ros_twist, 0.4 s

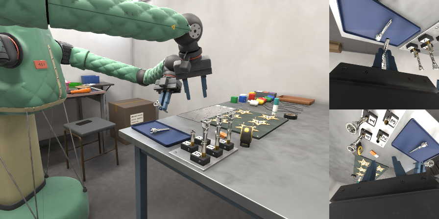R 936 -290 988, 18 31 -93, -98 -2 -20, 44. L 805 -181 910, -12 -58 -80, 90 -41 16, 11. Camera 925 -949 1106, -14 96 -26, 99 15 2

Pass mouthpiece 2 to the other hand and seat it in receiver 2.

right_twist: {linear: {x: -0.210, y: 0.045, z: -0.009}, angular: {x: 0.49, y: -0.28, z: 0.00}}
right_gripper: {position: 0.044}
left_twist: {linear: {x: 0.079, y: -0.053, z: 0.026}, angular: {x: -0.37, y: 0.10, z: 0.11}}
left_gripper: {position: 0.000}
